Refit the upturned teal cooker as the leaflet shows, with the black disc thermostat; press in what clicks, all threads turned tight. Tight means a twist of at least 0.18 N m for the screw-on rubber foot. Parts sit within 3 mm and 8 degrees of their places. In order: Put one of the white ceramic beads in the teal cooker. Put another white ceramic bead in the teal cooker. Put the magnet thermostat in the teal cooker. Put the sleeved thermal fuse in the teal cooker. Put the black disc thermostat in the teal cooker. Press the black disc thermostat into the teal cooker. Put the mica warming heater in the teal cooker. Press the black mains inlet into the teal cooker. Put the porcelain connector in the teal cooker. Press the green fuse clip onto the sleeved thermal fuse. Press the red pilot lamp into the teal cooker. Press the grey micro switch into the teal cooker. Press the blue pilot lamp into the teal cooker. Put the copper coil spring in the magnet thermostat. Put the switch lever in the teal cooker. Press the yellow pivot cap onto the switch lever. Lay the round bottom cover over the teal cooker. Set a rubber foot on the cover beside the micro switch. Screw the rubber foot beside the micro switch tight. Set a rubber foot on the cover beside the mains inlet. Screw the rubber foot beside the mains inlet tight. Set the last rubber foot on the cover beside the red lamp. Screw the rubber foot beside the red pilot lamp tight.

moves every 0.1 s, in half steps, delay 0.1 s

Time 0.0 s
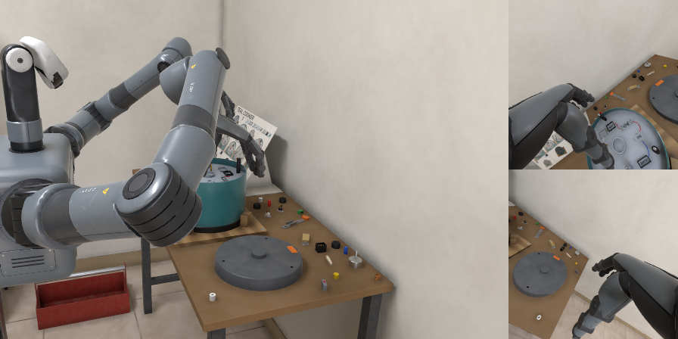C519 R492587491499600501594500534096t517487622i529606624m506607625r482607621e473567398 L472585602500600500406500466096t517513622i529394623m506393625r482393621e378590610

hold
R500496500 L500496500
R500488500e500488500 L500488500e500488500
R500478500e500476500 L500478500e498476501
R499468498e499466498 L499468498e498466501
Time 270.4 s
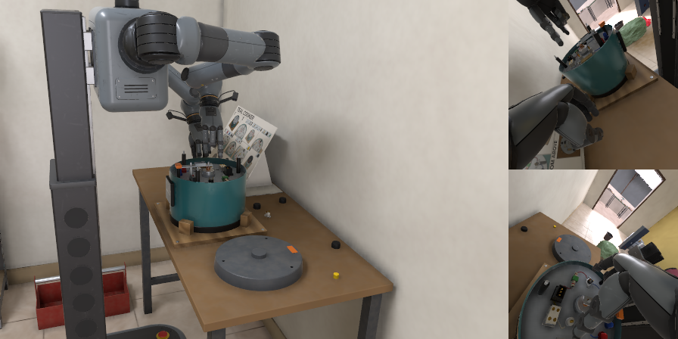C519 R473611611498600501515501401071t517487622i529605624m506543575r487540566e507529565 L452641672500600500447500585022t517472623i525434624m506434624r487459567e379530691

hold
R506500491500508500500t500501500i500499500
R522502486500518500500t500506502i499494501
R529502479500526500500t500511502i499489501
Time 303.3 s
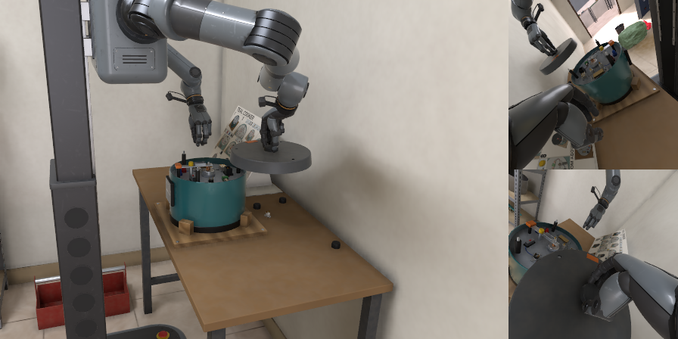C519 R515599591499600501461499592033t516522624i526570625m506571625r486543556e512516489 L452623671500600500447500585022t517472623i525434624m506434624r487459567e379513691

R468488523500464500500
R466490522500464500500
R464492521500464500500
R461494521500464500500
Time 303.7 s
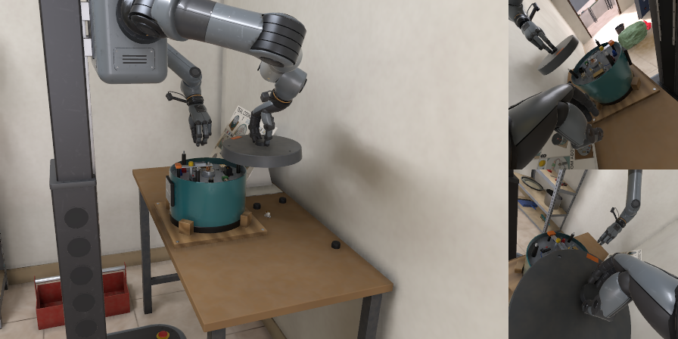C519 R507596596499600501437499578033t516522624i526570625m506571625r486543556e515518496 L452623671500600500447500585022t517472623i525434624m506434624r487459567e379513691

R460498519500464500500
R457500518500464500500e511508543
R454502518500464500500e511504543
R452504514500464500500
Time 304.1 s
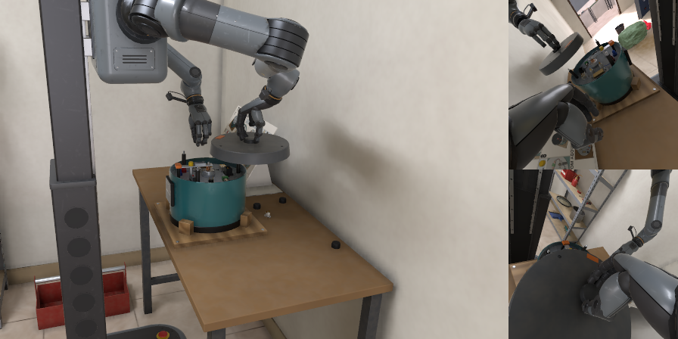C519 R498597600499600501418499557033t516522624i526570625m506571625r486543556e517520505 L452623671500600500447500585022t517472623i525434624m506434624r487459567e379513691

R452504514498464501500
R449504514498464501500
R448504515500464500500
R445506514502462499500
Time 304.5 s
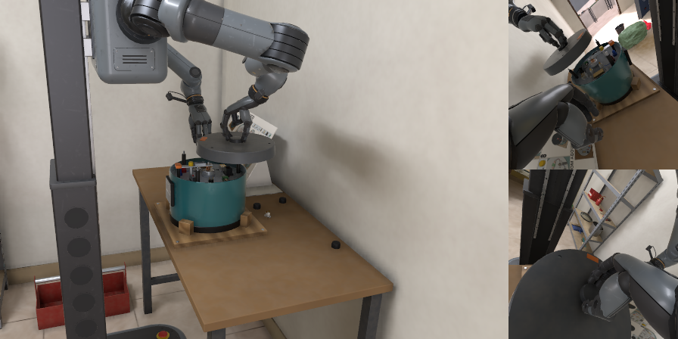C519 R488598603498600500407498535033t516522624i526570625m506571625r486543556e518522512 L452623671500600500447500585022t517472623i525434624m506434624r487459567e379513691

R447506513500462500500
R447508513500464500500
R444510513500466500500e495508555
R448518512500468500500
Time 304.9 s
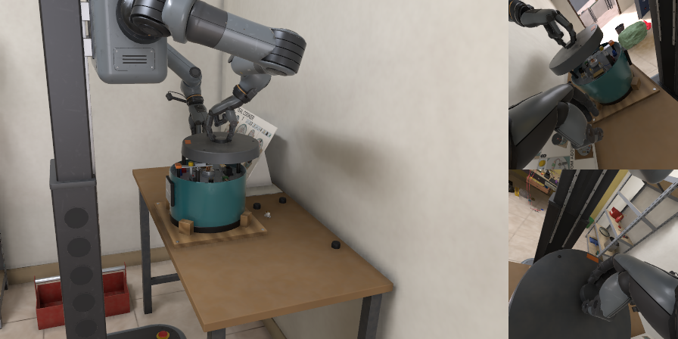C519 R474600606498600501400498504033t516522624i526570625m506571625r486543556e518526527 L452623671500600500447500585022t517472623i525434624m506434624r487459567e379513691

R458532508500472500500
R470544505500480500500
R487548501500490500500
R497536499
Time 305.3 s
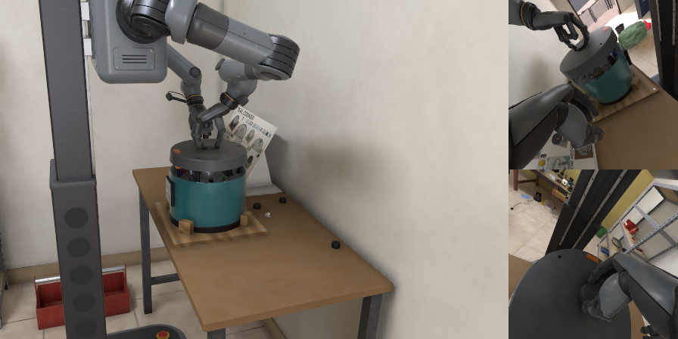C519 R468607608498600500401498489033t516522624i526570625m506571625r486543556e516530534 L452623671500600500447500585022t517472623i525434624m506434624r487459567e379513691

hold
R500500500
hold
hold
hold
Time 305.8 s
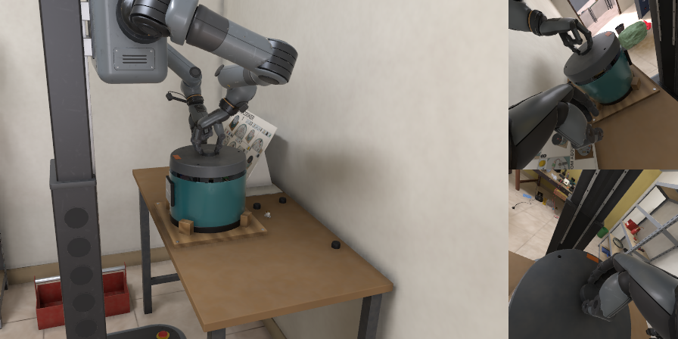C519 R468611608498600501401498489033t516522624i526570625m506571625r486543556e515532535 L452623671500600500447500585022t517472623i525434624m506434624r487459567e379513691

R498504501499502498500
R498506501498502497500
R500506500
R500506500
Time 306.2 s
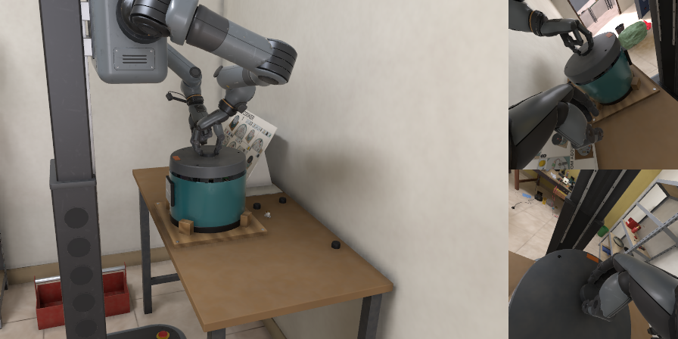C519 R467612608500600500401500490033t516522624i526570625m506571625r486543556e514533536 L452623671500600500447500585022t517472623i525434624m506434624r487459567e379513691

R500506500
R500504500
R500504500
R499504498
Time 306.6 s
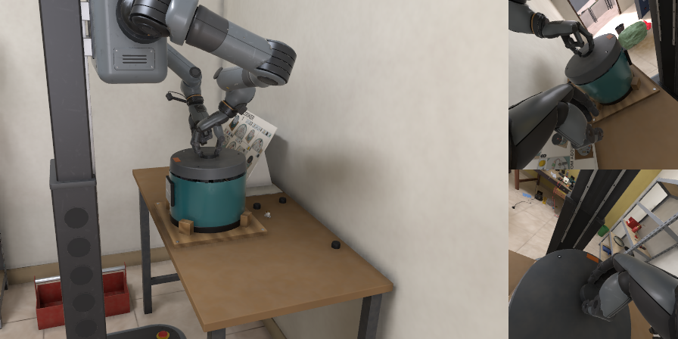C519 R468613608500600499401500490033t516522624i526570625m506571625r486543556e514533536 L452623671500600500447500585022t517472623i525434624m506434624r487459567e379513691

R499502498
hold
hold
R500502500
R500504500
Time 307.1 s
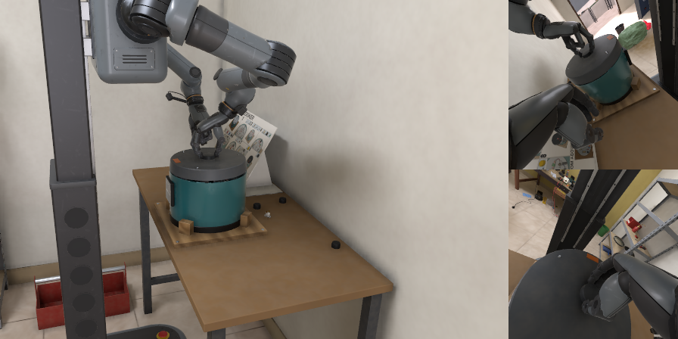C519 R467614608500600499401500490033t516522624i526570625m506571625r486543556e514534536 L452623671500600500447500585022t517472623i525434624m506434624r487459567e379513691

R500504500t506538485
R500504500t505529491i499485496m500484495
Rt501510498i500495499m500494499
Rt499500500i500501500m500501500
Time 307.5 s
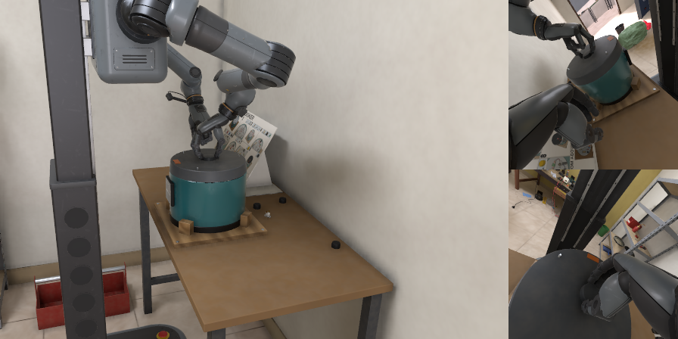C519 R467615608500600499401499490034t517521624i526570625m506571625r486543556e513534536 L452623671500600500447500585022t517472623i525434624m506434624r487459567e379513691

Rt499499500
Rt500499500i500502500m500502500
Rt500499500i500502500m500502500
Rt500496500i500505500m500505500r500499502
Rt500497500i500503500r500499505
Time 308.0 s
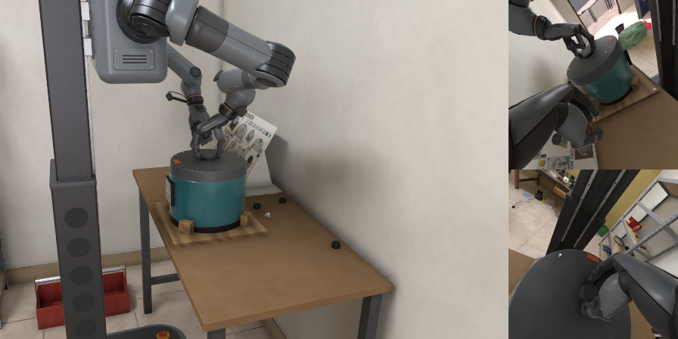C519 R468615608500600500401500490039t516518624i526573625m506574625r486543556e514534536 L452623671500600500447500585022t517472623i525434624m506434624r487459567e379513691

Rt500499500m500501500r500498506
Rt500502500r500498506
R499498498r500499505
R499484498
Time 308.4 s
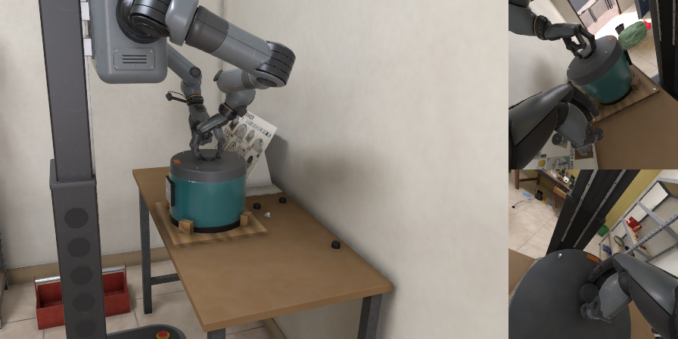C519 R467615608500600499401500490043t516517624i526576625m506577625r487540564e514534536 L452623671500600500447500585022t517472623i525434624m506434624r487459567e379513691

R500470500r500500502e509480499
R500464500501500502500
R500466500504500502500
R499480498
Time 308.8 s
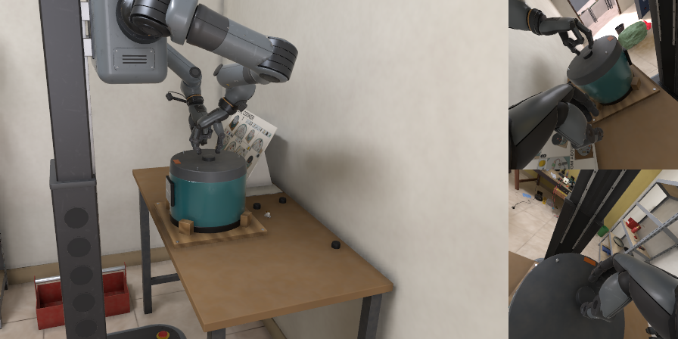C519 R467608608499600501401499490042t516518624i526576625m506576625r487540566e515531534 L452623671500600500447500585022t517472623i525434624m506434624r487459567e379513691

hold
R500500500
hold
hold
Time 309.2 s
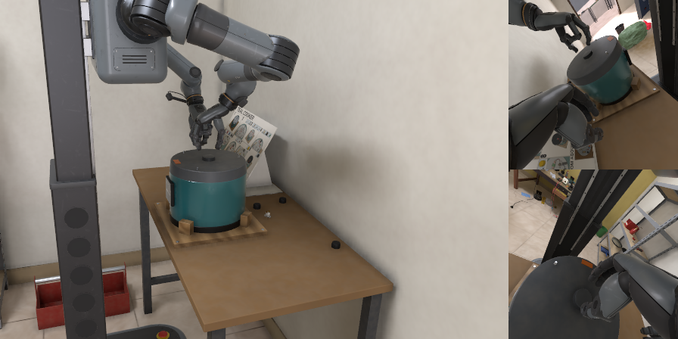C519 R467607608499600501401499490042t516518624i526576625m506576625r487540566e516530534 L452623671500600500447500585022t517472623i525434624m506434624r487459567e379513691

hold
R510500489500508500500 L515500490t500506500i501494500m500494500
R521500477500516500500 L533500481500502500500
R534500464500522500500 L554504470
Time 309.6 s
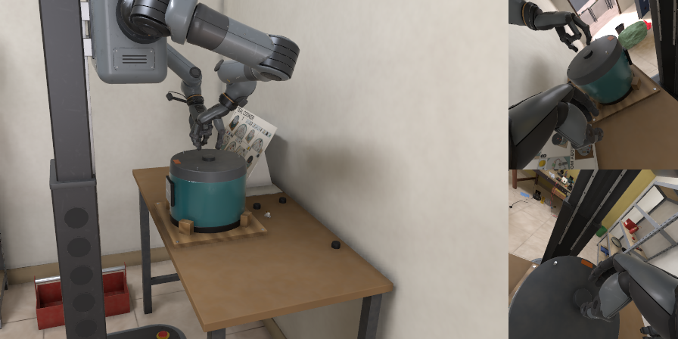C519 R469607607499600501400499494042t516518624i526576625m506576625r487540566e516530530 L454623670500600500447500585028t517475623i526431624m506431624r487459567e380515692

R542500454498530501500 L569508463500502500500
R546502449500534500500 L579514456500502500500
R547504448500534500500e501480416 L580520455502504499500
R549504447501536502500e496478420 L580528455502504499500
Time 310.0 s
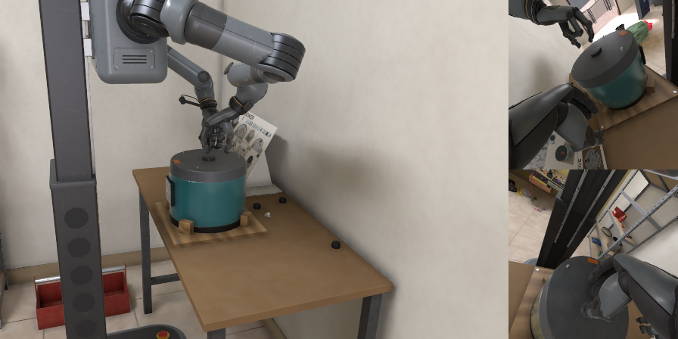C519 R477607598499600501401499513042t516518624i526576625m506576625r487540566e517528517 L467625663499600499449500586034t517478623i526428624m506428624r487459567e386525692

R547506448501536502500 L580532458
R547508448500536500500 L578536459500502500500
R549508447498536501500 L575540458
R549508447500536500500 L573546458501504497500
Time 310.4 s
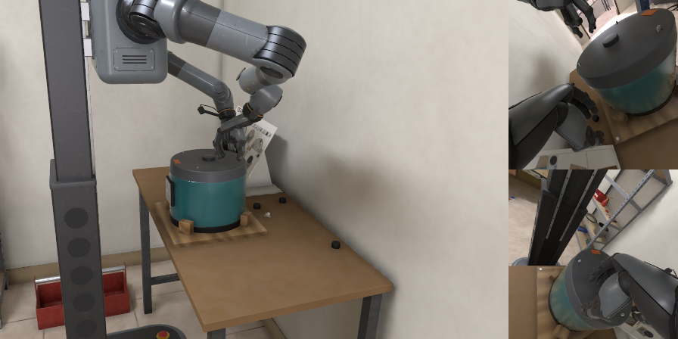C519 R489609585499600501410499543042t516518624i526576625m506576625r487540566e514523495 L487634652499600499451500587034t517478623i526428624m506428624r487459567e404544686

R549510447500536500500 L571550459
R547512448500536500500 L569554463500502500500
R549512447500536500500 L565558465500502500500
R550514449500534500500 L553560471
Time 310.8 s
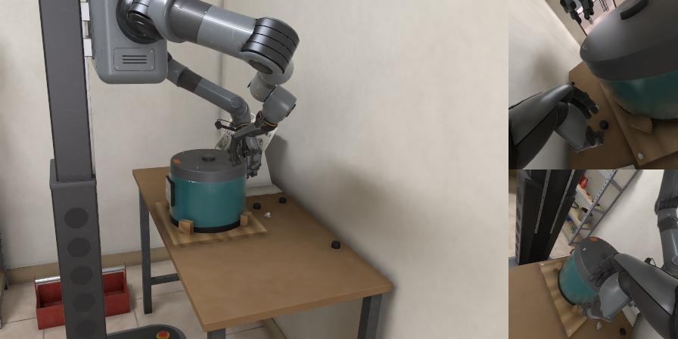C519 R498611574499600501423499564042t516518624i526576625m506576625r487540566e509520485 L501644644499600499453500588034t517478623i526428624m506428624r487459567e416553679

R548516450500534500500e477476460 L541558478501502497500
R547516448500536500500 L528546484
R549516447499536498500 L515532490
R547518448499536498500 L505518497
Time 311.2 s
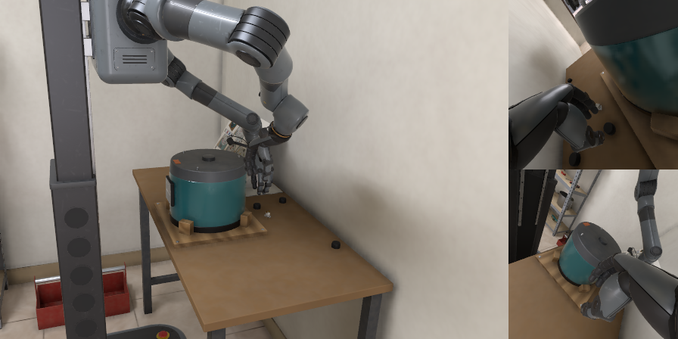C519 R511615561499600501446499584042t516518624i526576625m506576625r487540566e502515474 L511657638500600499455501589034t517478623i526428624m506428624r487459567e430560667

R546520449500534500500
R542522451500532500500
R541524457500530500500
R533524467500524500500
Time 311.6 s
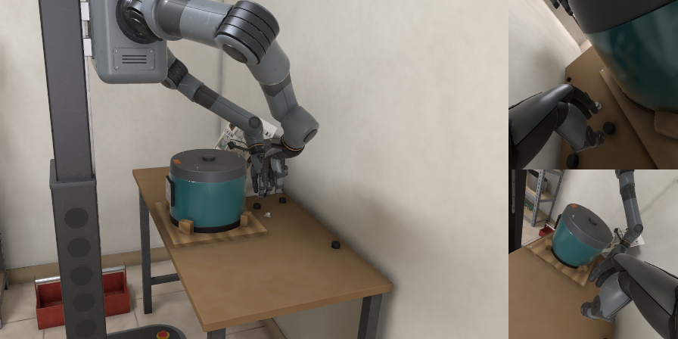C519 R521619550499600501470499595042t516518624i526576625m506576625r487540566e498514469 L511658638500600500454501589034t517478623i526428624m506428624r487459567e430560667

R523520476499516498500
R511510488
R502502496500502500500
hold
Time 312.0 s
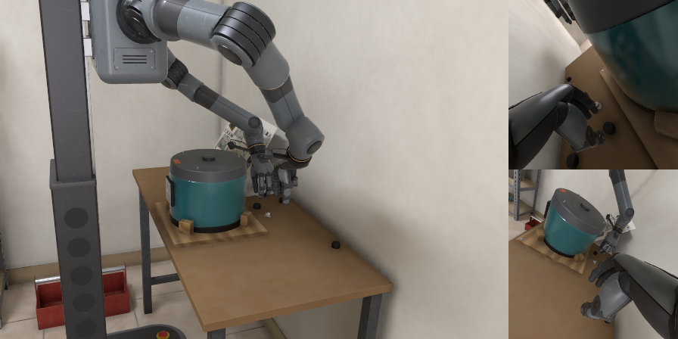C519 R525623546500600500479500598042t516518624i526576625m506576625r487540566e497514469 L511658638500600500454500589034t517478623i526428624m506428624r487459567e430560667

hold
L497512499
L493526497
L492536495
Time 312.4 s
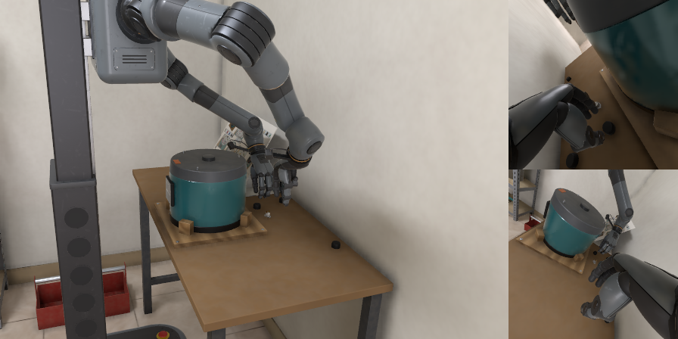C519 R525623546500600501480499598042t516518624i526576625m506576625r487540566e497514469 L511660638500600500454500589034t517478623i526428624m506428624r487459567e431561665

L493536497
L496532498
L497524499
L500516500
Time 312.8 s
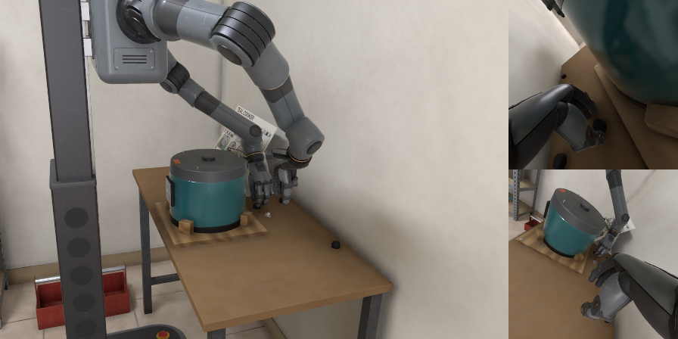C519 R525623546500600501480499598042t516518624i526576625m506576625r487540566e497514469 L509668637500600500454500589034t517478623i526428624m506428624r487459567e433564660

L500510500
hold
hold
Lt500498500i500502500m500502500
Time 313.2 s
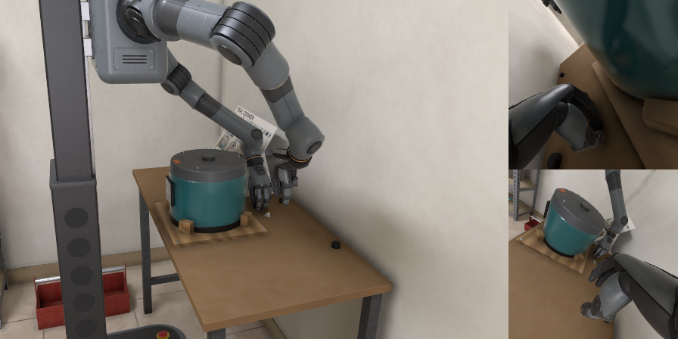C519 R525623546500600501480499598042t516518624i526576625m506576625r487540566e497514469 L509670637500600500454500589034t517478623i526428624m506428624r487459567e434564659

Lt500496500i500504500m500504500
hold
Lt500497500i500504500m500504500
Lt500497500i500504500m500504500
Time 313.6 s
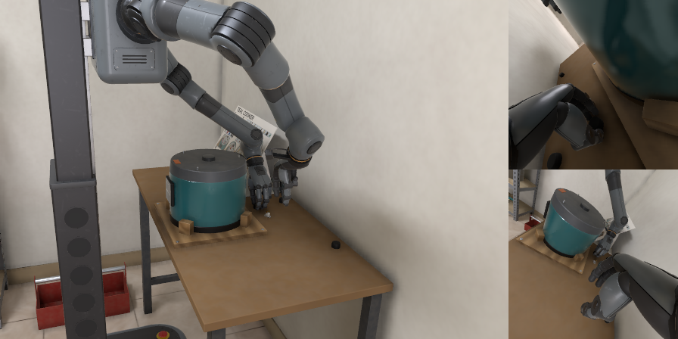C519 R525623546500600501480499598042t516518624i526576625m506576625r487540566e497514469 L509670637500600500454500589027t517475623i525431624m506432624r487459567e434564659

Li500504500m500504500
Lt500497500i500504500m500504500
Lt500501500i500499500m500499500
Lt501495499i500501499m500501499r500500499
Lt501489497i500504498m500504498r500500497
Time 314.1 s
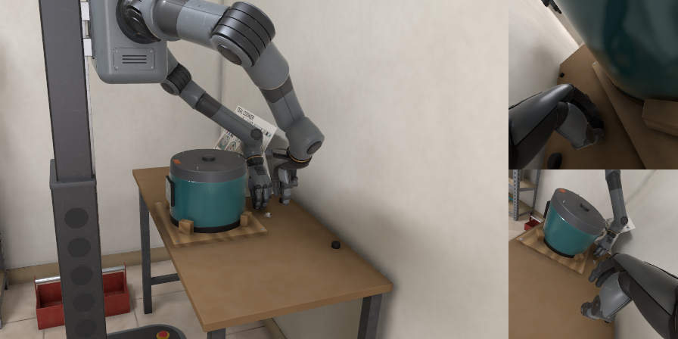C519 R525623546500600501480499598042t516518624i526576625m506576625r487540566e497514469 L509669637500600500454500589023t517474623i525434625m506435624r487459567e434564659

Lt501485496i499507498m500507497
Lt501487497m500507498r500500497
Li499507499r500500497
Lm500507498r500500497
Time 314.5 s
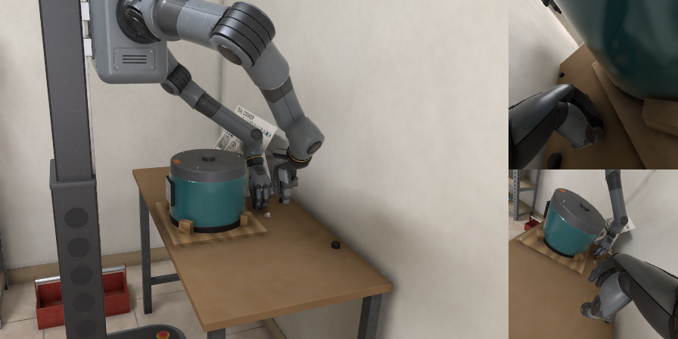C519 R525623546500600501480499598042t516518624i526576625m506576625r487540566e497514469 L509670637500600500454500589019t517471623i525435624m506435624r487459563e434564659

Lt502487497r500500497
Lr500500497
R500490500e504486502 L500490500e505486504
R500474500e504470502 L500474500i499507498r500499498e505470504
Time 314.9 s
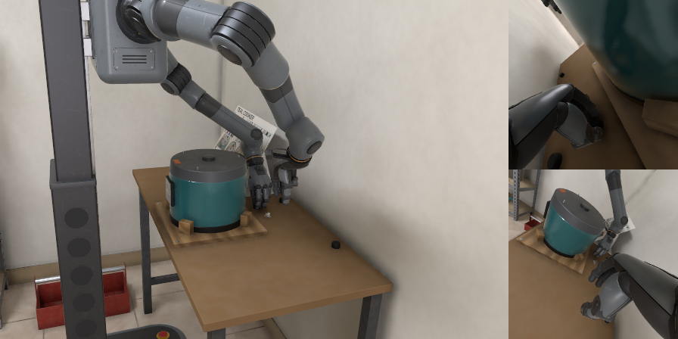C519 R525623546500600501480499598042t516518624i526576625m506576625r487540566e497514469 L509669637500600500454500589019t517471623i525436624m506436624r487459560e434564659

R500460500e500458500 L501458502e500460504
R498450501e499454498 L498450501e494458509
R498452501e499456498 L497452499r500499499e494458506
R500456500e500458500 L499456498e498458501
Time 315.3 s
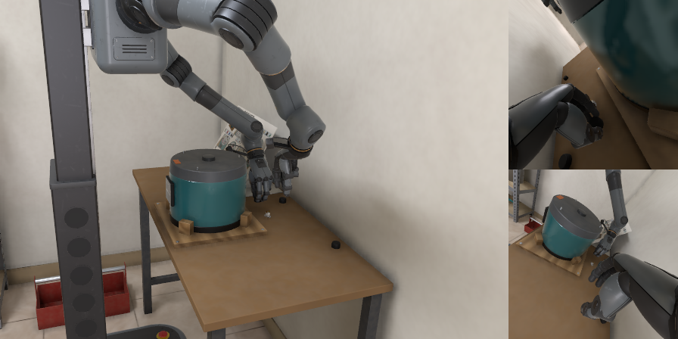C519 R525614546500600501480499598042t516518624i526576625m506576625r487540566e497506469 L509661637500600500454500589019t517471623i525436625m506436624r487458558e434556661

R500464500e501462502 L500462500e504460495
R500476500e502472503 L501476502e510466486
Le508484490
hold
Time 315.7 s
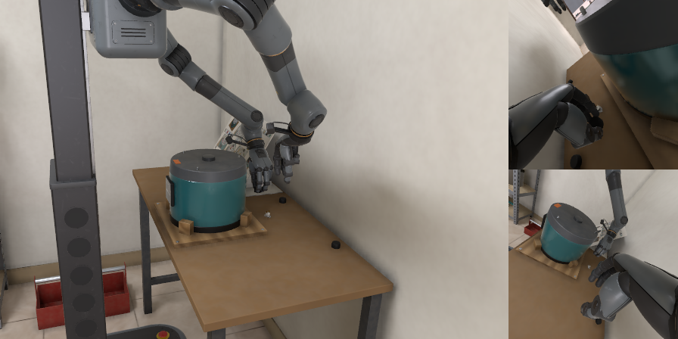C519 R525606546500600501479499598042t516518624i526576625m506576625r487540566e498498469 L509653638500600500454500589019t517471623i525436625m506436624r486458557e434547659

hold
hold
hold
R500500500 L501480497
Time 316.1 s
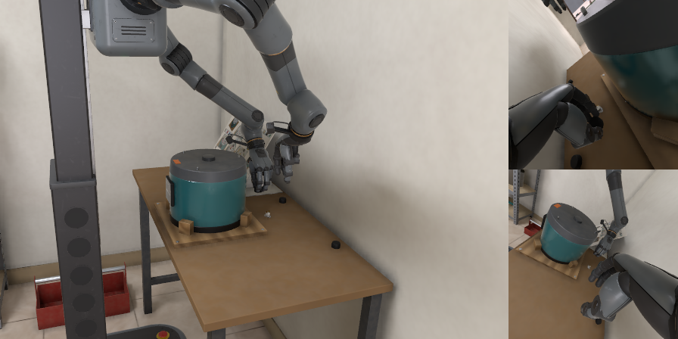C519 R525607546500600501480499598042t516518624i526576625m506576625r487540566e498498469 L509653638500600500454500589019t517471623i525436625m506436624r486458557e435547659

L500456496500498500500
L499430491500496500500
L497414481500494500500
L494406468500490500500
